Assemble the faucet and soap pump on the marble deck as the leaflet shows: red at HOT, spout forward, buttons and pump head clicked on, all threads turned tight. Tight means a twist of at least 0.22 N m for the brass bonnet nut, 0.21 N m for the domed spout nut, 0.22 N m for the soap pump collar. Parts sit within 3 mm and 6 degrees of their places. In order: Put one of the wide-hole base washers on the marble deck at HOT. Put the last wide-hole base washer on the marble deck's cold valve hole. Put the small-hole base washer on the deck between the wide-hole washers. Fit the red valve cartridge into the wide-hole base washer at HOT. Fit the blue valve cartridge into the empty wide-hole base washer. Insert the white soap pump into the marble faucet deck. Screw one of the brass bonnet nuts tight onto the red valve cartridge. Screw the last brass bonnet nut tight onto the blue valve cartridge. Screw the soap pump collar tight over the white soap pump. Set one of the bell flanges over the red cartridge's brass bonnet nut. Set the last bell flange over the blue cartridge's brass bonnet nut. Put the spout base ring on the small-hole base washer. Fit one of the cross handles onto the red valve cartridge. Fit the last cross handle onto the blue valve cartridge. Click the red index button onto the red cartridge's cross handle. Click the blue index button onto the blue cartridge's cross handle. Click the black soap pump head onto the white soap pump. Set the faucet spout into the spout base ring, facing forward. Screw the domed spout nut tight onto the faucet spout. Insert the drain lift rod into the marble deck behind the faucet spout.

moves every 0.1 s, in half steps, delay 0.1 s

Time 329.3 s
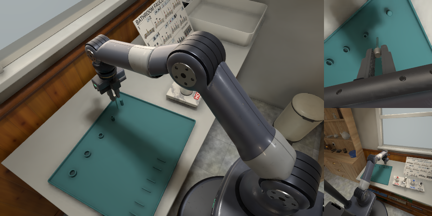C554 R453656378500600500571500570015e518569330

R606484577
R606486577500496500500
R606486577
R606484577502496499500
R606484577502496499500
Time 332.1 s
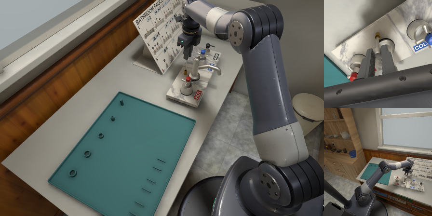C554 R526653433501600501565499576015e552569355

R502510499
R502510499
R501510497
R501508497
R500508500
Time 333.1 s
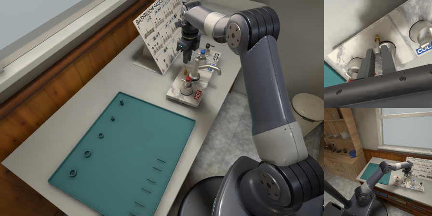C554 R526660432501600500564499576015e552571356

R500510500
R502508499
R502504499502500499500
hold
hold
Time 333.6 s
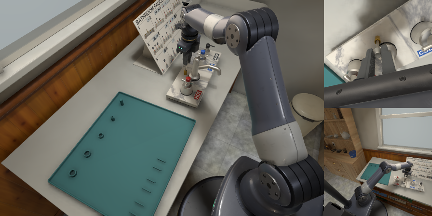C554 R526662432501600501564499576015e551572357

R502498499
hold
hold
hold
R502498499500500500515
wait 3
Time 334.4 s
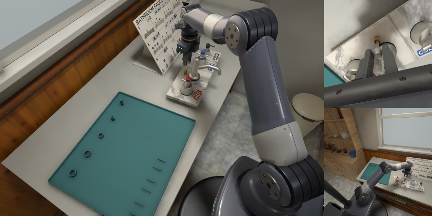C554 R526662432501600500565499576024e551572357

R499494498
R501476497
R501452497500500500540
R502420499500500500540
R507398496500500500540
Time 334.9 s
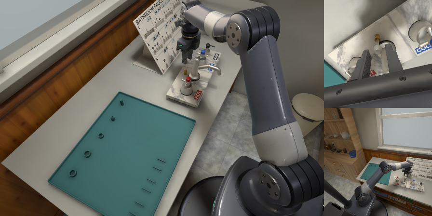C554 R526657432501600500565499576032e552570356

R521396485500500500540
R540408474500500500540
R564432460500500500540
R582456450500498500540
R591468446500500500533
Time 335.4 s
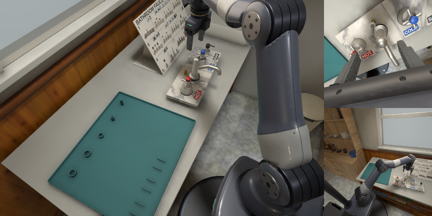C554 R534632428501600501565499576077e558558346

R584474450
R563482461
R540490474
R519496489
R507498496
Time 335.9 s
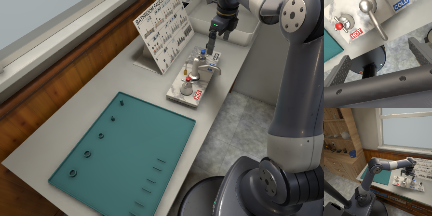C554 R554626416501600501564499576110e567547334

hold
hold
hold
hold
R500500500
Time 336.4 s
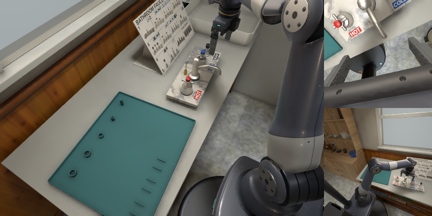C554 R554626416501600501564499576110e568547334

hold
hold
R500498500
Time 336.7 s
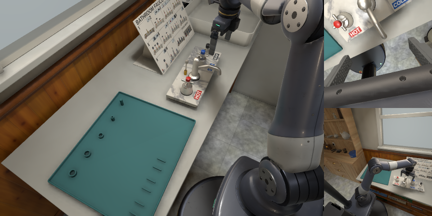C554 R554626416501600501564499576110e567547334

done
